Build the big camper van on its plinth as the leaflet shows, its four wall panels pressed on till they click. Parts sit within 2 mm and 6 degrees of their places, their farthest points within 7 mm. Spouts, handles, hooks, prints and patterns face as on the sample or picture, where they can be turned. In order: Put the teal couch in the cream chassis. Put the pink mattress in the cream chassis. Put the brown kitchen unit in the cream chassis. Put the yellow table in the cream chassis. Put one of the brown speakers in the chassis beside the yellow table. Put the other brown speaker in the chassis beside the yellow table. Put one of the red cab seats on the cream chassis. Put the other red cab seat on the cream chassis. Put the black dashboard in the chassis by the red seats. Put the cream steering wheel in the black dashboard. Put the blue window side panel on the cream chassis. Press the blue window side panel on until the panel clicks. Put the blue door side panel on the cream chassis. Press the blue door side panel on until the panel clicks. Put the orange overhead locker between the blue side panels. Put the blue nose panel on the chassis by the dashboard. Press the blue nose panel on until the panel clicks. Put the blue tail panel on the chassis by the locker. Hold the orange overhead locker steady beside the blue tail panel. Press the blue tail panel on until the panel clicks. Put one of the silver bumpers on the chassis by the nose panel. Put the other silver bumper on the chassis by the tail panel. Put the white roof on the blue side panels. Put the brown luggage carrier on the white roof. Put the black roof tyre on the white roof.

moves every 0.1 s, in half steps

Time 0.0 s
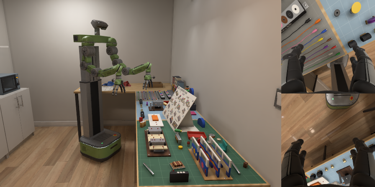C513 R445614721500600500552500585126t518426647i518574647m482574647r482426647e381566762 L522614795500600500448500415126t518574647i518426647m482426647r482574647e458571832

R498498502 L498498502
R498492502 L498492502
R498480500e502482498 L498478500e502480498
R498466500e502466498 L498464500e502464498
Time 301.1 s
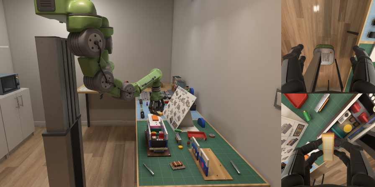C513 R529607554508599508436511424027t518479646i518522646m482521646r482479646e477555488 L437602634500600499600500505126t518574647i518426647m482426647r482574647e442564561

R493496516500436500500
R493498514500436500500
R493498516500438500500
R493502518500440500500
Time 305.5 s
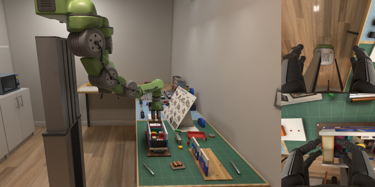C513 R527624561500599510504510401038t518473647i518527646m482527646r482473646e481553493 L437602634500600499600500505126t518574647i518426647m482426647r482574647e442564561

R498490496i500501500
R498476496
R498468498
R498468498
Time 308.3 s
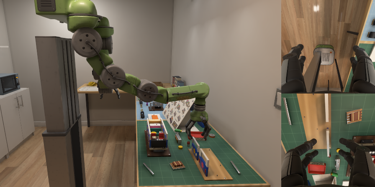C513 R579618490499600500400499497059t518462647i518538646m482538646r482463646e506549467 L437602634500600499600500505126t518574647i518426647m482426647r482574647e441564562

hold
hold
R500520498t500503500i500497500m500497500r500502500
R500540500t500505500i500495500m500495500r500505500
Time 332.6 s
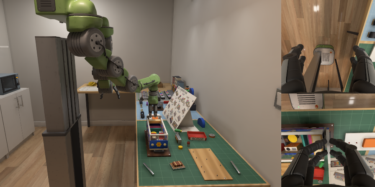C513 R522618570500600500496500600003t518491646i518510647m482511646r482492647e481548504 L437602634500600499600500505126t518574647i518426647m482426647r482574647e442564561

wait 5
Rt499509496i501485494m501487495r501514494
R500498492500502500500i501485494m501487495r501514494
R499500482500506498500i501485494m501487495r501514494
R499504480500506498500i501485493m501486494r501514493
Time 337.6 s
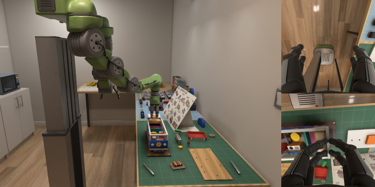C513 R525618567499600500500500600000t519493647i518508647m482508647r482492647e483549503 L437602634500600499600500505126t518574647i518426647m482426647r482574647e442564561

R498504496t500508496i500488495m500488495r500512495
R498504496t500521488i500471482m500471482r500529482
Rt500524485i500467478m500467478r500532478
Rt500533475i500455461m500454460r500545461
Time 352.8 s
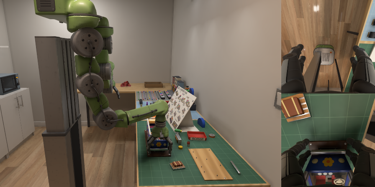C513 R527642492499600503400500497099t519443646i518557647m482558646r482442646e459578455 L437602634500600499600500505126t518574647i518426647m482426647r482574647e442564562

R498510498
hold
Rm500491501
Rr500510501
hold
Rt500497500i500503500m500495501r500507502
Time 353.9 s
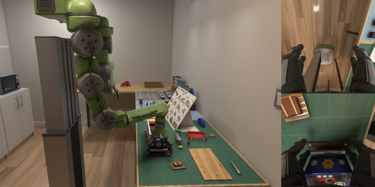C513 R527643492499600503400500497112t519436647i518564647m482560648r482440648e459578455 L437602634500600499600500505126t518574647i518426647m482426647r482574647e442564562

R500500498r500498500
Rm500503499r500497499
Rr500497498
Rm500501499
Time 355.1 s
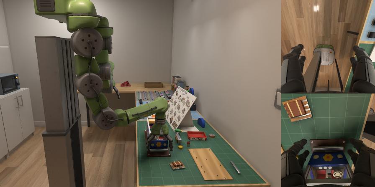C513 R527638492500600503400500497112t519436646i518564647m482565647r482436647e459578455 L437602634500600499600500505126t518574647i518426647m482426647r482574647e442564562

hold
hold
R498500498t500504500i500497500m500497500r500503500
Rt500509500i500492500m500491500r500508500
R498502498t500512500i500488500m500488500r500512500
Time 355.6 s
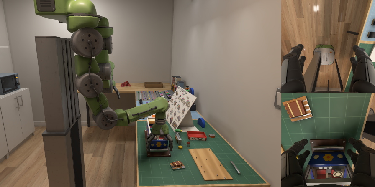C513 R527638492499600503400500497105t519440646i518561647m482561647r482439647e459578455 L437602634500600499600500505126t518574647i518426647m482426647r482574647e442564562

R498504498t500509500i500488500m500488500r500512500
R500506498t500506500i500489500m500489500r500511500
R500508498t500504500i500495500m500495500r500505500
R498508498t500505500i500496500m500496500r500504500
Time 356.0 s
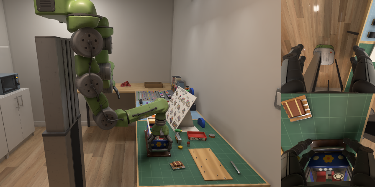C513 R527639492499600503400500497082t519450646i518548647m482548646r482452647e460578455 L437602634500600499600500505126t518574647i518426647m482426647r482574647e442564562

R498508498t500499501i500492500m500492500r500508500
Rt500513500i500472497m500472497r500528497
R498504498t500501500i500501500m500500501r500501500
Rt500501499i500508500m500508500r500493500
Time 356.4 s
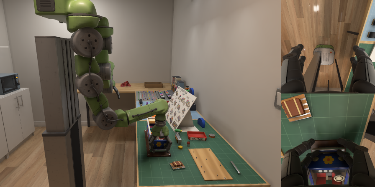C513 R527640492500600503400500497058t519458647i518532646m482532646r482468646e459578455 L437602634500600499600500505126t518574647i518426647m482426647r482574647e442564562

Rm500516501r500483501
Rt500499500m500513500r500487500
Rm500509500r500491500
R498500496m500507500r500493500
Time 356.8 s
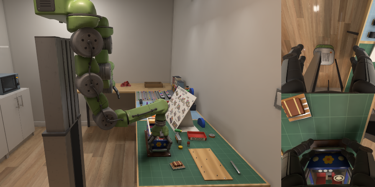C513 R527640493500600503400500497075t519454647i518546646m482547646r482452646e459578455 L437602634500600499600500505126t518574647i518426647m482426647r482574647e442564562

R498488496r500496500
R500474498m500501500r500498500
R500470500m500496500r500504500
R498476498m500495500r500505500
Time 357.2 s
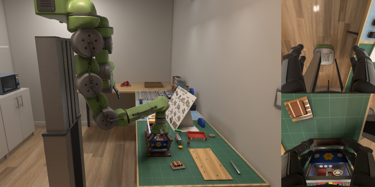C513 R527636492500600503400500497076t519454647i518546646m482550647r482449646e460578455 L437602634500600499600500505126t518574647i518426647m482426647r482574647e442564562

R498486498r500505500
hold
hold
Rm500499500
R498496498t500496500i500504500m500503500r500497500
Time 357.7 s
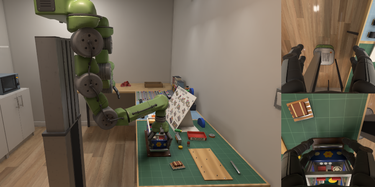C513 R527634492500600503400500497076t519454647i518546646m482547647r482453646e460578455 L437602634500600499600500505126t518574647i518426647m482426647r482574647e442564562

R498480498500498500500t500490500i500510500m500509500r500491500
R498460496500496500500t500485500i500515500m500514500r500486500
R501430490500490500500t500483500i500517500m500517500r500483500
R505410478500486500500t500485500i500518500m500518500r500482500
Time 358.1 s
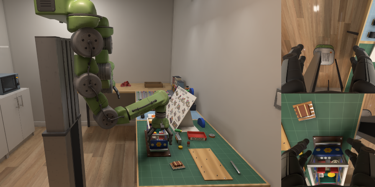C513 R527626492500600503400500493105t519439647i518560647m482560647r482440647e460577455 L437602634500600499600500505126t518574647i518426647m482426647r482574647e442564562

R513416447500482500500t500488500i500513500m500514500r500486500
R519438415498478500500t500492500
R526468394498476500500t500497500i500502500m500502500r500498500
R529490386498476500500
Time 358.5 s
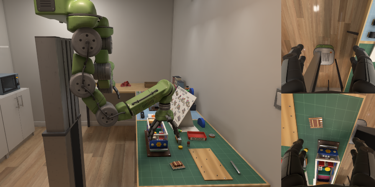C513 R532612476500600503402500478126t519426647i518573647m482574647r482426647e462573452 L437602634500600499600500505126t518574647i518426647m482426647r482574647e442564562

R529498382498474500500
R529500384498474500500
R527502384498472500500
R525500384498472500500
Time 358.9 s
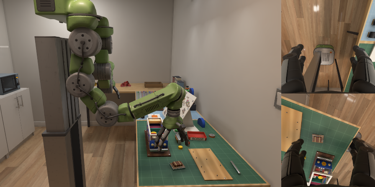C513 R538612452499600503409500460126t519426647i518574647m482574647r482427647e465571448 L437602634500600499600500505126t518574647i518426647m482426647r482574647e442564562

R521500381496472498500
R513500381496472498500
R503498380498470498500
R491500380498472500500
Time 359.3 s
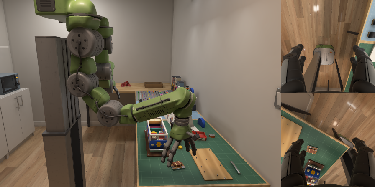C513 R541612427499600502419500441126t519426647i518574647m482574647r482427647e469569442 L437602634500600499600500505126t518574647i518426647m482426647r482574647e442564562

R483500381498472498500
R475500383498472498500
R473498383498474500500
R471498384498476500500e510496461
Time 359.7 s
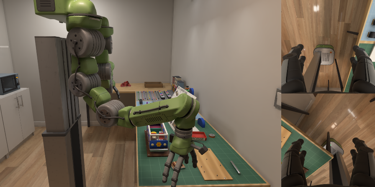C513 R537612402499600502433501426126t519426647i518574647m482574647r482427647e470566435 L437601634500600499600500505126t518574647i518426647m482426647r482574647e442564562

R471498384498478498500
R473500387498480500500
R476498399498482500500
R479500415498486500500
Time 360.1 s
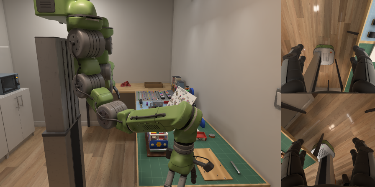C513 R532612378499600501445501417126t519426647i518574647m482574647r482427647e473564425 L437601634500600499600500505126t518574647i518426647m482426647r482574647e442565562

R484498439498492500500
R490498463498496500500
R493498484
hold
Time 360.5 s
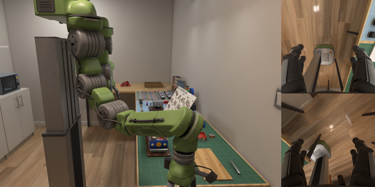C513 R529612368499600501449500414126t519426647i518574647m482574647r482427647e475562420 L437601633500600499600500505126t518574647i518426647m482426647r482574647e442565562

R498498502498500498500
hold
hold
hold
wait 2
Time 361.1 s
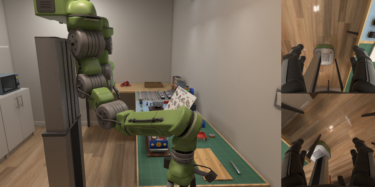C513 R529612369500600500449500414126t519426647i518574647m482574647r482427647e474562421 L437601634500600499600500505126t518574647i518426647m482426647r482574647e442565562

hold
hold
B502501502
B509506509
B520512518
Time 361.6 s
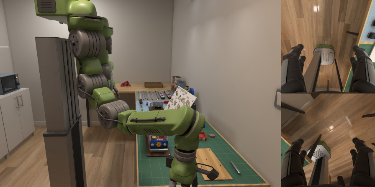C513 R533612371501600500450501413126t519426647i518574647m482574647r482427647e476562422 L436601634500600500600500506126t518574647i518426647m482426647r482574647e442565563

B530519527
B538525535
B545530541
B551533546
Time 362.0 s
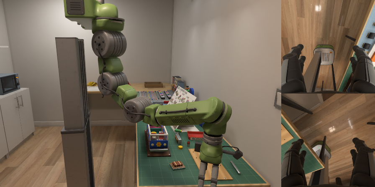C513 R564612397500600500460500408126t519426647i518574647m482574647r482427647e498562439 L438601648500600500599500517126t518574647i518426647m482426647r482574647e450565576

B553535549
B553536550
B552535549
R494496500 B549532546
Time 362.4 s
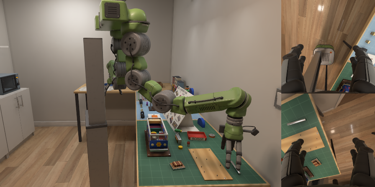C513 R599612435500600500474500403126t519426647i518574647m482574647r482427647e528562467 L438601665500600499595500532126t518574647i518426647m482426647r482574647e461565595

B544529542
B537524535
B530519527
B520513518
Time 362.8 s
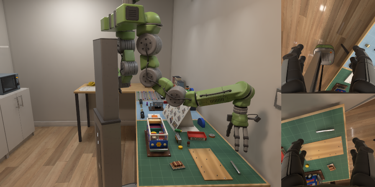C513 R619612464500600499483499401126t519426647i518574647m482574647r482427647e546562490 L436602677500600499591500541126t518574647i518426647m482426647r482574647e466565610

B510506509
hold
hold
hold
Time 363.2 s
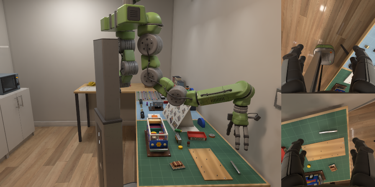C513 R619612465500600500484500401126t519426647i518574647m482574647r482427647e549563493 L435601676500600500591500541126t518574647i518426647m482426647r482574647e466565612

hold
hold
hold
hold
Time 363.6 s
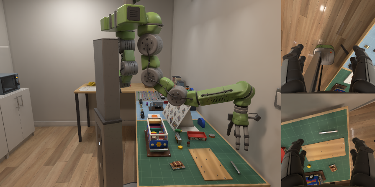C513 R620612466500600500484500401126t519426647i518574647m482574647r482427647e549562493 L435602677500600499591500541126t518574647i518426647m482426647r482574647e466565612

hold
hold
R508500496500496500500
R522504495500492500500
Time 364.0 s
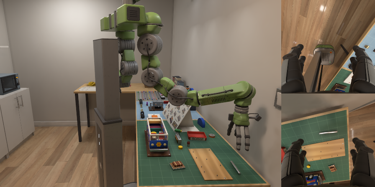C513 R621612465500600500486500401126t519426647i518574647m482574647r482427647e550562493 L435601677500600499591500541126t518574647i518426647m482426647r482574647e466565612

R532512496500490500500
R534520496500488500500
R522518497
R506514498500496498500
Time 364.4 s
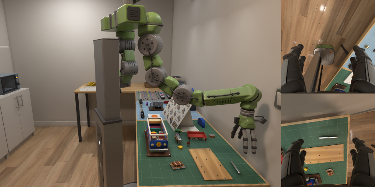C513 R627616465499600500493500400126t519426647i518574647m482574647r482427647e556560491 L436601677500600499591500541126t518574647i518426647m482426647r482574647e466565612

R498508498
hold
hold
hold
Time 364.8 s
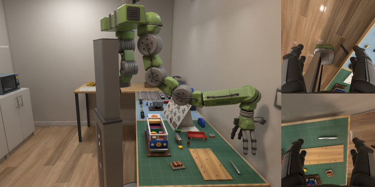C513 R627617465500600500493500400126t519426647i518574647m482574647r482427647e555561492 L435601677500600499591500541126t518574647i518426647m482426647r482574647e466565612

R498520500
R498546500
R498578498500498500500
R498602498500496500500
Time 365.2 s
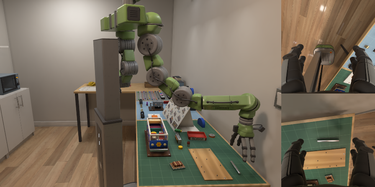C513 R627630464499600500494500400126t519426647i518574647m482574647r482426647e555563492 L435601677500600499591500541126t518574647i518426647m482426647r482574647e466565612

R496608498500496498500
R498594500
R498566500
R498538500 L498500500
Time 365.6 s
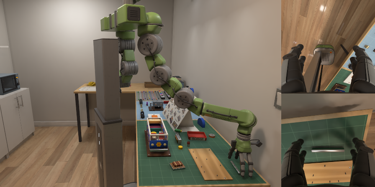C513 R627647464500600500495500400126t519426647i518574647m482574647r482426647e557565491 L435601677500600499591500541126t518574647i518426647m482426647r482574647e466565612

R498516500
hold
hold
hold
Rt500502500i500497500m500498500r500503500
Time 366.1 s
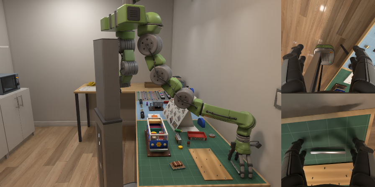C513 R627649465500600500495500400126t519427647i518573647m482574647r482427647e557565491 L435601677500600499591500541126t518574647i518426647m482426647r482574647e466565612

Rt500508500i500492500m500492500r500508500
Rt500511500i500488500m500489500r500512500
Rt500510500i500489500m500489500r500511500
Rt500508499i500496499m500491499r500504499
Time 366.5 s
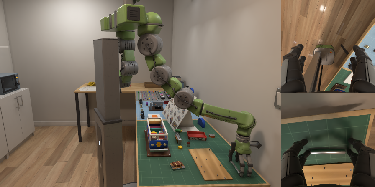C513 R627649465500600500495500400106t519439647i518560647m482561647r482440647e557565491 L435601677500600499591500541126t518574647i518426647m482426647r482574647e466565612

Ri500496500m500497500r500504500
Rt500499500i500499500r500501500
Rt500496501i500493501m500495501r500508501
Rt500501502i500488502m500488502r500513502
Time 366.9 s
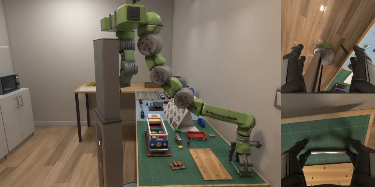C513 R627649465500600500495500400101t519439647i518556647m482559647r482442647e557565491 L435601677500600499591500541126t518574647i518426647m482426647r482574647e466565612

Rt500505501i500486501m500486501r500515501
Rt500505501m500486501r500514501
hold
Rt500496499i500511499m500499500r500500499
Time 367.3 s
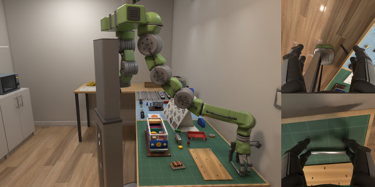C513 R627649465500600500495500400085t519444648i518545648m482558647r482443647e557565491 L435601677500600499591500541126t518574647i518426647m482426647r482574647e466565612

Rt500499498m500499499
hold
hold
Rm500497500r500502501
R498496498
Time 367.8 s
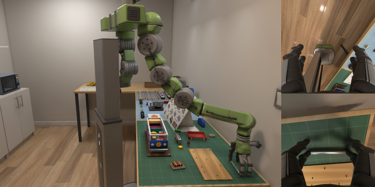C513 R627649465500600500495500400097t519443647i518556647m482559646r482441646e557565491 L435601677500600499591500541126t518574647i518426647m482426647r482574647e466565612

R498478500500498500500r500503501
R494456504500496500500
R483430523500488500500r500504500
R473416548500482500500m500497501r500504501
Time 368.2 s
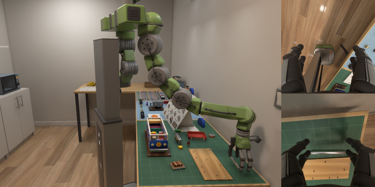C513 R626640466501600500500500400098t519443646i518557647m482558646r482441646e554566493 L436601677500600500591500541126t518574647i518426647m482426647r482574647e466565612

R459430577500476500500m500496501r500504501
R448454599500472502500r500504501
R445470610500470502500r500505501
R447478613502470502500
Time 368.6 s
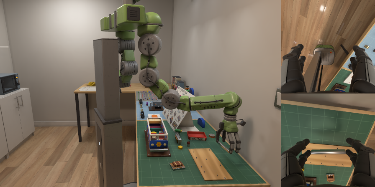C513 R616628486501600499519499402098t519443646i518557647m482558646r482441647e540570502 L435601677500600499591500541126t518574647i518426647m482426647r482574647e467565612

R449484615502468502500m500495501
R453486615502464500500r500505500
R453486617502462500500
R451488617502464502500
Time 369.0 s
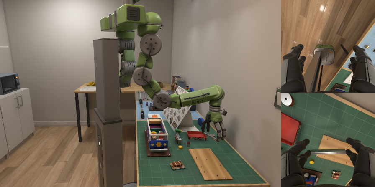C513 R606625511502600500543499410098t519443646i518557647m482559646r482442646e528571508 L435601677500600499591500541126t518574647i518426647m482426647r482574647e467565612

R445490614502462502500m500494501r500505501
R439488610502460500500r500506501
R426486601502460500500
R413484591504462502500m500494501
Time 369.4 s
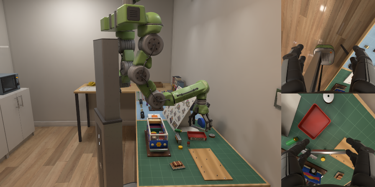C513 R593622534502600500567499425098t519443646i518557647m482558647r482442646e519571510 L435602677500600499591500541126t518574647i518426647m482426647r482574647e467565612

R403482582504460502500
R400482576502460502500m500493501
R400480574502460502500
R400478574502462502500r500507501
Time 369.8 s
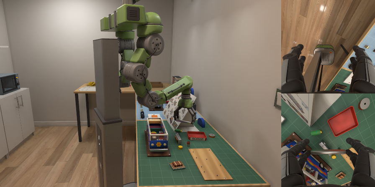C513 R572618551502600501585499447098t519443646i518557647m482558647r482442646e510570505 L435602677500600499591500541126t518574647i518426647m482426647r482574647e467565612

R400476576502464502500
R402478576502464502500m500493501
R402482576502464502500
R400488576502466502500m500492501e514490505
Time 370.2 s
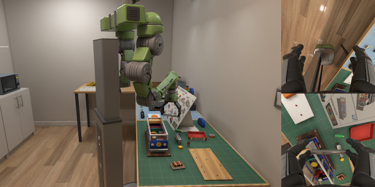C513 R551613567502600502596499472098t519443646i518557647m482558647r482442646e510568503 L435602677500600499591500541126t518574647i518426647m482426647r482574647e467565612

R396506564502468502500r500508501
R395528548502470502500
R408562530502472504500
R427588514502474504500
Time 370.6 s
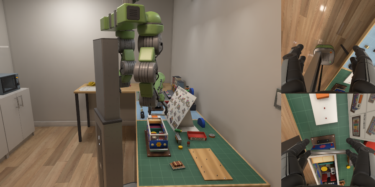C513 R530619578501600502600499494098t519443646i518557647m482558647r482442646e512570503 L435602677500600499591500541126t518574647i518426647m482426647r482574647e467564612

R456592503502480502500
R482580499502488502500
R496558498502494502500m500491501r500509501
R498534498
